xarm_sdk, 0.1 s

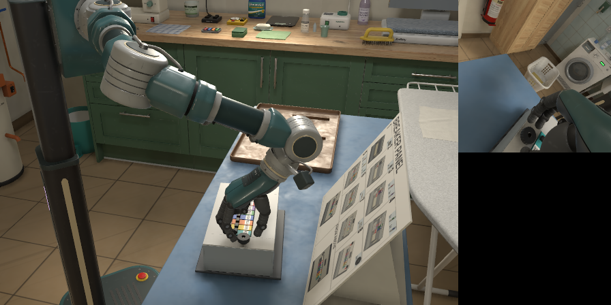R 168 -625 106, 0 0 -100, -94 35 0, 34, tips 15 22 124, 24 71 125, 6 71 125, -10 40 66, -21 39 60. Base. Camera -200 -1265 695, 41 78 -48, 88 -47 -1
arm.set_servo_cartesian([167.8, -625.1, 105.8, -180.0, 0.1, -110.8])
arm.set_gripper_position(299)
arm.move_thumb(14.7, 22.3, 124.5)
arm.move_index(23.9, 71.2, 125.1)
arm.move_middle(6.0, 71.0, 125.4)
arm.move_ring(-9.8, 40.3, 65.8)
arm.move_little(-21.1, 39.0, 59.7)
base.move(0.0, 0.0, 0.0)

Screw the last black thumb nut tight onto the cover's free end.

arm.set_servo_cartesian([168.5, -624.3, 105.1, -180.0, 0.2, -80.7])
arm.set_gripper_position(301)
arm.move_thumb(14.7, 21.9, 124.5)
arm.move_index(23.8, 71.2, 125.0)
arm.move_middle(6.0, 70.8, 125.3)
arm.move_little(-20.8, 39.0, 59.9)
